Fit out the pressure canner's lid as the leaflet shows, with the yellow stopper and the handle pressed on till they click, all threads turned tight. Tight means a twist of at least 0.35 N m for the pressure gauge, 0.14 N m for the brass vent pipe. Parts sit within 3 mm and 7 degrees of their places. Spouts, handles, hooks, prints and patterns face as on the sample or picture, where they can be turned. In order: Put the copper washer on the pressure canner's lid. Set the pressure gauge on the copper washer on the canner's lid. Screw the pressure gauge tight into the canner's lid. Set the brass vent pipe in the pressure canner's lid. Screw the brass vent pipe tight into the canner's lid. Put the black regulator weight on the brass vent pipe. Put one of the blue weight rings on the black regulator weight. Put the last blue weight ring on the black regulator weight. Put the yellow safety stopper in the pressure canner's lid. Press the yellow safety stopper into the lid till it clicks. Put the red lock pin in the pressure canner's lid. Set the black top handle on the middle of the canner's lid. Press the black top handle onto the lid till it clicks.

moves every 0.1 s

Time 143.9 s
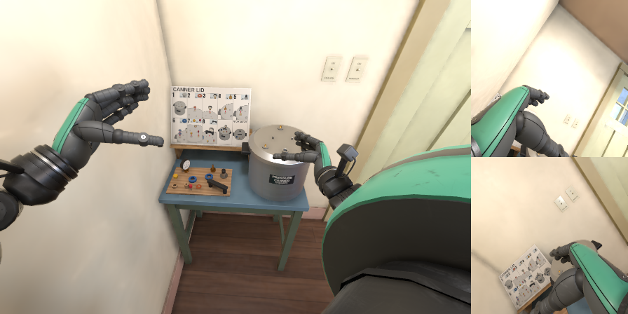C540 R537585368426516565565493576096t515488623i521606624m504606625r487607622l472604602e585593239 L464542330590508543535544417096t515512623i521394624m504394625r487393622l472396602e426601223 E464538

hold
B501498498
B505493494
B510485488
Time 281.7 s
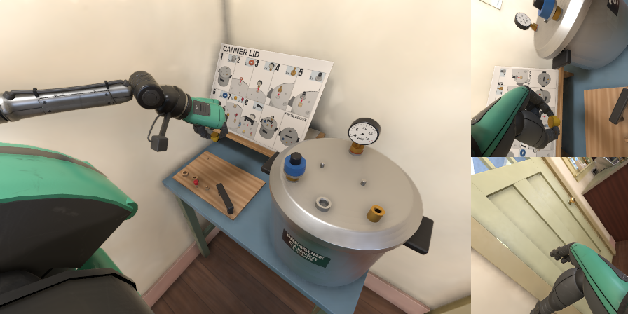C544 R637582221542516589591493458096t515488623i521606624m504606625r487607622l472604602e518594155 L481586363499588548400499500009t515472624i515439626m507455562r490458556l478458551e389528295 E538538

L529468467499518499500e502506504
L530469466499518499500e504506508
L531470465500519500500
L532471465500519500500
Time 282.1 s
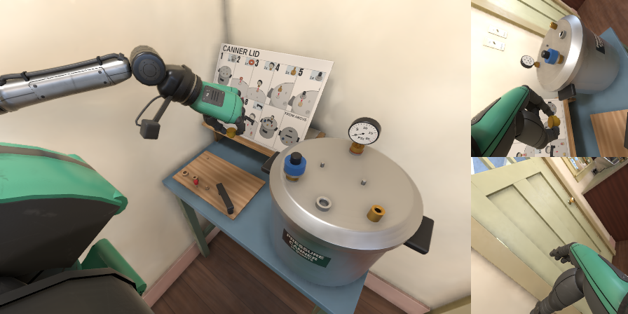C544 R637582221542516589591493458096t515488623i521606624m504606625r487607622l472604602e518594155 L494573348512588546403500526009t515472624i515439626m507455562r490458556l478458551e391530297 E538538

L532473465499518500500
L532475464499518500500
L532477464499517500500
L533480464500517500500
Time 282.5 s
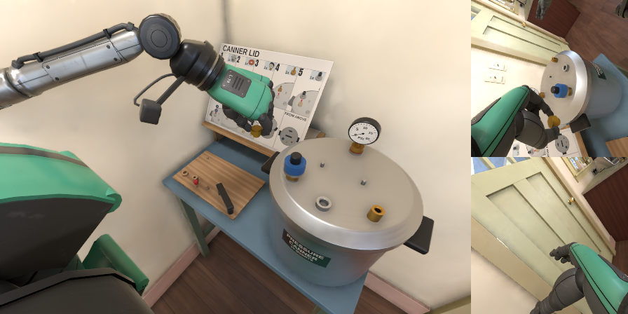C544 R637582221542516589591493458096t515488623i521606624m504606625r487607622l472604602e518594155 L507562333523588541413500550009t515472624i515439626m507455562r490458556l478458551e397533307 E538538

L535483462500517500500
L536488461500516500500
L536494461499516499500e536504530
L533506464499515499500
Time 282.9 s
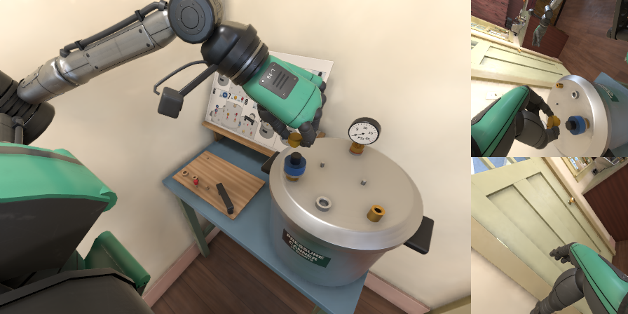C544 R637582221542516589591493458096t515488623i521606624m504606625r487607622l472604602e518594155 L523557316532588534428500569009t515472624i515439626m507455562r490458556l478458551e411535321 E538538

L530516468500513500500
L522526476500512500500
L515531484499510499500
L508532492499508499500
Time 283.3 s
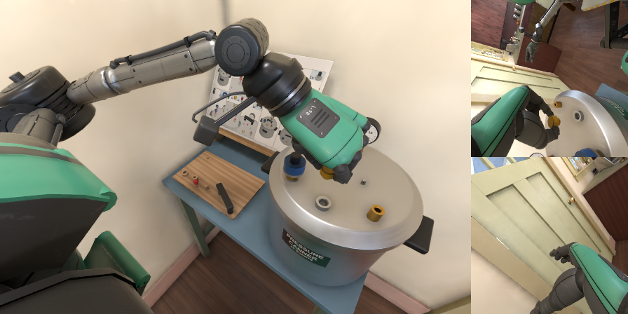C544 R636582221542516589591494458096t515488623i521606624m504606625r487607622l472604602e517594155 L532566305538588528441500581009t515472624i515438626m507455562r490458556l478458551e422539327 E538538

L503529496500506500500
L501524498500503500500
L501518500
L500510500
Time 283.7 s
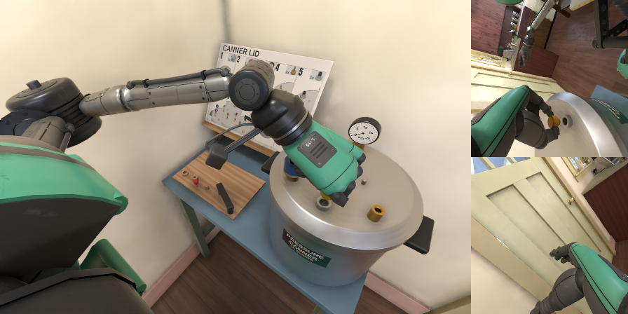C544 R636582221542516589591493458096t515488623i521606624m504606625r487607622l472604602e518594154 L534577304539588525445500584009t515472624i515438626m507455562r490458556l478458551e422543327 E538538

hold
hold
hold
L499502500499500500500
L498505500
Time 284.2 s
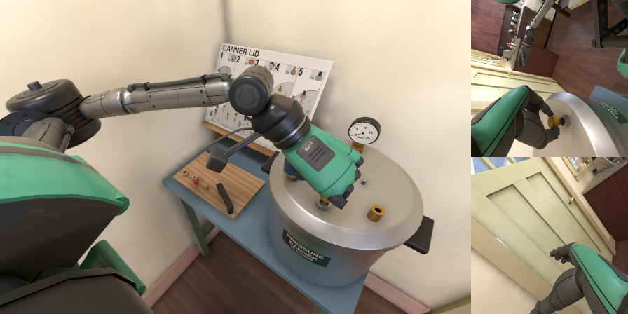C544 R636582221542516589591493458096t515488623i521606624m504606625r487607622l472604602e518594154 L534578304539588525445501584009t515472624i515438626m507455562r490458556l478458551e422543327 E538538

L498507500499500500500
L499506500
L500506500
L501506500
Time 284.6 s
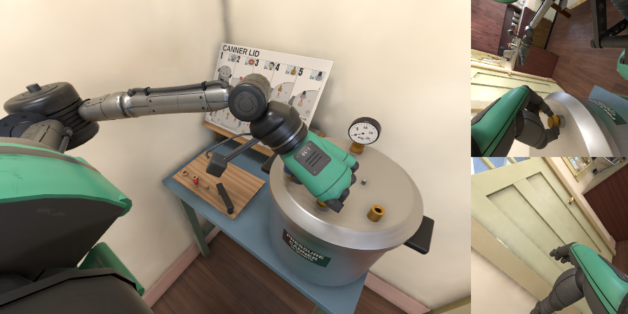C544 R637582221542516589591493458096t515488623i521606624m504606625r487607622l472604602e518594154 L533581304540589524445501584009t515472624i515438626m507455562r490458556l478458551e421544326 E538538

hold
hold
hold
L500501500500499500500t501493498i501507498
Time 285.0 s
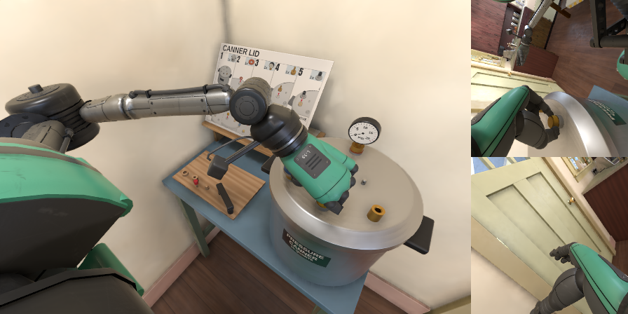C544 R637582221542516589591493458096t515488623i521606624m504606625r487607622l472604602e518594154 L533582304539589524445501584009t515472624i515438626m507455562r490458556l478458551e421544326 E538538

Lt499500500i500501500
L500500500500499500500t500501500i500499500
L500500500500498500500t500501500i500498500
Lt501502500i500498500
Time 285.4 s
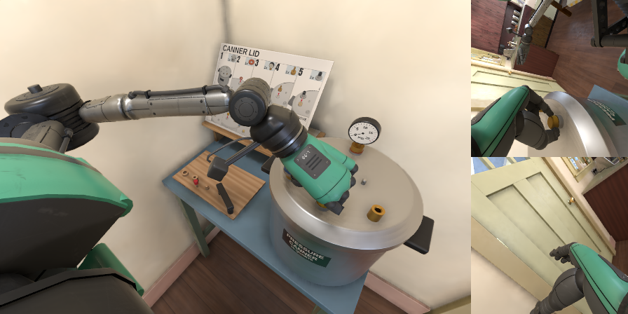C544 R637582221542516589591493458096t515488623i521606624m504606625r487607622l472604602e518594154 L533582304539589525443501582012t514473624i515437626m507455562r490458556l478458551e421544326 E538538

L500499500499499501500t501503500i500497500
L501494500497499504500t501507500i500492500m500501504r500501504l500501501
L502489500495500507500t500504500l500502505
L502487500494501510500t500502500m499502508r500503505l500501504
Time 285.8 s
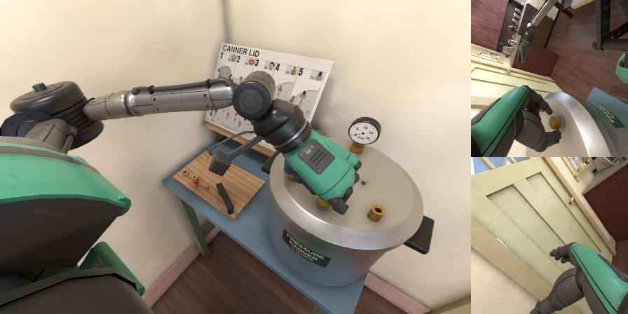C544 R637582221542516589591493458096t515488623i521606624m504606625r487607622l472604602e518594154 L533580304534591522442502582020t515479624i515430626m507456565r490459559l478459553e424544327 E538538

L503488500492501513500t500499500i500499499m499501507r500501505l500501503
L505489498491501514500m499500506r500500504l500500502e528495511
L507492496491502514500m500499504r500499504
L508495494491502514500r500500502l501500502
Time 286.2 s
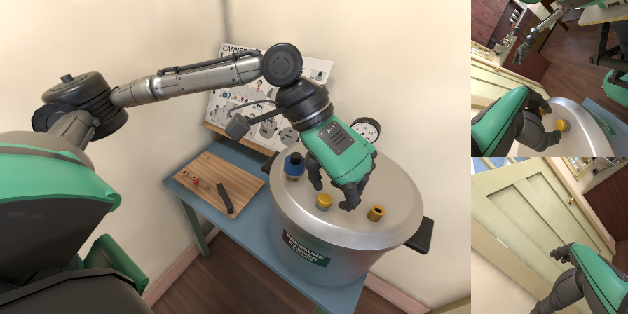C544 R637582221542516589591493458096t515488623i521606624m504606625r487607622l472604602e518594155 L535576303516598510444501583020t515478624i515429625m506457573r490460564l478460556e435542332 E538538

L508499493492501513500r500500502
L507502494494500510500l500500502
L506504495496500506500l500500502
L503506497498500503500
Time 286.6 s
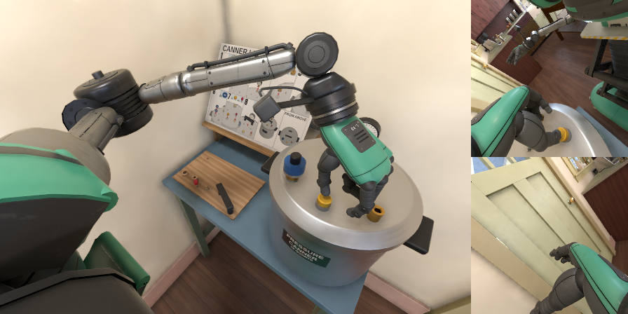C544 R636582221542516589591494458096t515488623i521606624m504606625r487607622l472604602e518594155 L537577300501600501445500583020t515478624i515429625m506457574r490460566l478460559e445543334 E538538

L501507499
L500507500l501501500
L500506501
L500509500
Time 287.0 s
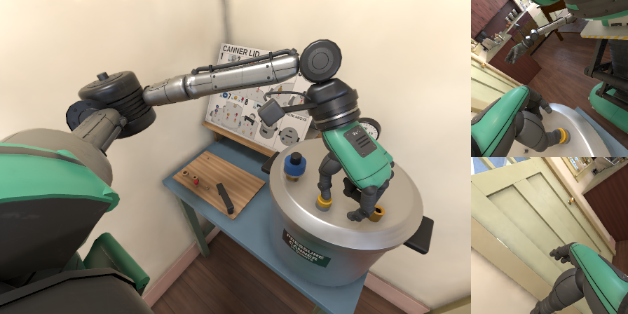C544 R637582221542516589591493458096t515488623i521606624m504606625r487607622l472604602e518594155 L537579300500600501445500583020t515478624i515429625m506457574r490460566l479461559e446544334 E538538

L500511500
L500513500
L500514501
hold
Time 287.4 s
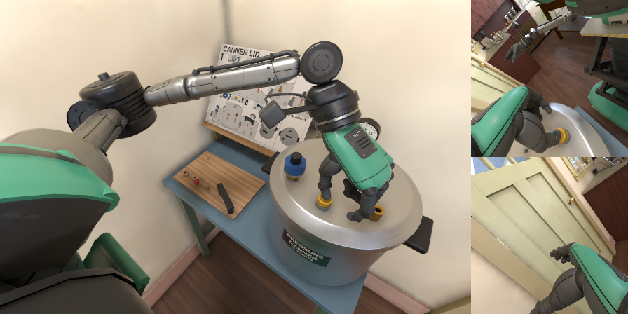C544 R637582221542516589591493458096t515488623i521606624m504606625r487607622l472604602e518594155 L538579300500600502445498583020t515478624i515429625m506457574r490460566l479461559e446544334 E538538

L500514501
hold
hold
L499510501t500497501i500503501
L499506501t500497500i500503500
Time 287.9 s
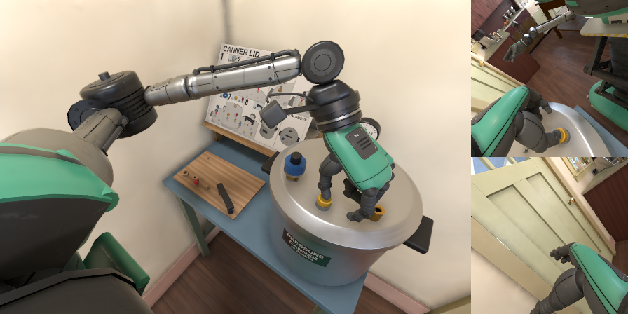C544 R637582221542516589591493458096t515488623i521606624m504606625r487607622l472604602e518594155 L538579300499600503445497583020t515478624i515429625m506457574r490460566l479461559e446544334 E538538

L500500501t501492499i501509498m500500498r500500497l500499498
L500493501t501485497i501514496m500500497l500500497
L497482501i501513497m500500497r500500497l501500497
L492474504499498499500m500500497r500500497l501500498e491488500
